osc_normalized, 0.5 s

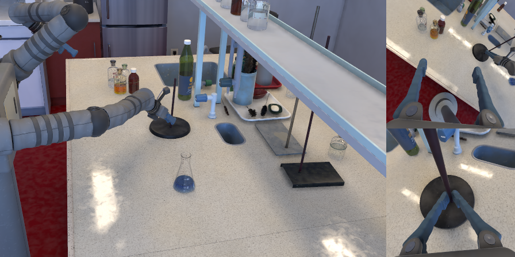R 707 291 62, 57 48 -67, 64 -77 -1, 8. L 263 506 317, 65 19 -73, 48 -85 20, 124. Camera 415 -1349 964, 21 85 -49, 98 -20 6

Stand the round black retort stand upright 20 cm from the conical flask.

[0.309, -0.593, -0.004, 0.002, 0.010, -0.183, 1.00, 0.008, -0.001, -0.001, 0.000, 0.000, -0.002, -1.00]
